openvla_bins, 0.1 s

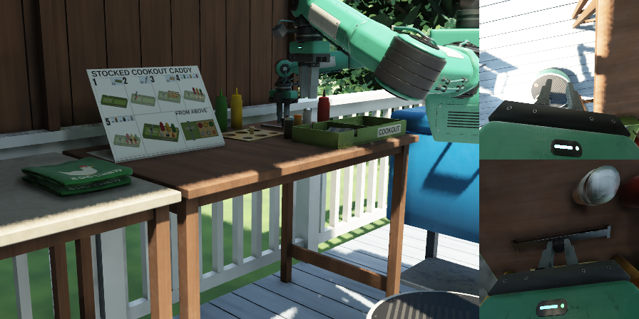R 174 -157 2152, 0 97 23, 73 15 -66, 21. L 163 -159 1275, 1 98 21, -41 -19 89, 30. Base. Camera 1142, 0 -98 -21

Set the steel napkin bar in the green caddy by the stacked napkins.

128 121 126 126 129 130 31 128 128 128 128 128 128 69 128 128 128
